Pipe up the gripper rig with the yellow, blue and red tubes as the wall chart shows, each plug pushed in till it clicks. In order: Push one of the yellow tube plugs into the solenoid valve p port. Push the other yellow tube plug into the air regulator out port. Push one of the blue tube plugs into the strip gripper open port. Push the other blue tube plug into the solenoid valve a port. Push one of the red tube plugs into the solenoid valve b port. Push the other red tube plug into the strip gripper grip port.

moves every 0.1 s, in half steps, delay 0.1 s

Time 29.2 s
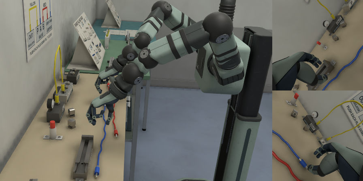C522 R476631573500600508400500495031t513517604i520562605m505561605r492534555e532547620 L478624489500600492600500503032t512483605i520439606m505439605r492466555e563537488

L504514498497500500500
hold
L503496502
hold
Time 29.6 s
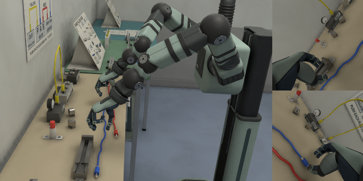C522 R476633573500599510400500495031t513517604i520562605m505561605r492534555e532548618 L479627488500600490600500503032t512483605i520439606m505439605r492466555e562538488

hold
R502520494t500502500i500499500m500498500
R504540488500502500500t500503500m500499500e488538482
R503548490t500509499i499496500m500496499r500500499e482548487
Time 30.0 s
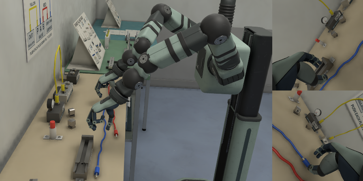C522 R476636572500599510400500495030t513518604i520561605m505560605r492534555e532549617 L479627488500600490600500503032t512483605i520439606m505439605r492466555e562538488

R502542497t500501500i500498500m500499500r500500501e481544496
R503534502t500505499i500497499m500497499r500501500e483536500
R503524502t500497500i501500500m500501500r500500501e487528501
Ri500501500e493518500
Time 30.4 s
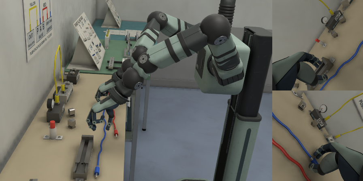C522 R476644570500599510400500496022t513523604i520558605m505558604r492534555e528558616 L479627488500600490600500503032t512483605i520439606m505439605r492466555e562538488

Rt500497501m500501501
hold
Rt500501500i500500501
Rt500504500i500497501m500496500
Rt500506500i500496500m500495500
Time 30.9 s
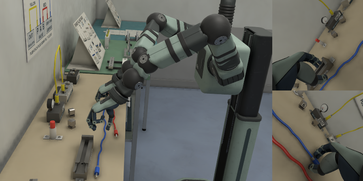C522 R476645570500599510400500496024t513521604i520558606m505558605r492534556e527560616 L479627488500600490600500503032t512483605i520439606m505439605r492466555e562538488

Ri500494500m500495500
Rt500504500i500494500m500495500
R503500502t500504500i500495500m500495500
Rt500504500i500493500m500495500
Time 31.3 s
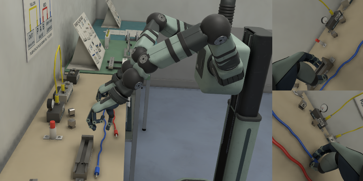C522 R476645570500599510400500496013t513526605i520553606m505552606r492534556e527560616 L479627488500600490600500503032t512483605i520439606m505439605r492466555e562538488

Rt500499500i500493500m500499500
Ri500493499m500500499
Rt500506498i499497498m500496498
Rt501516496i499496498m499493498r500500498
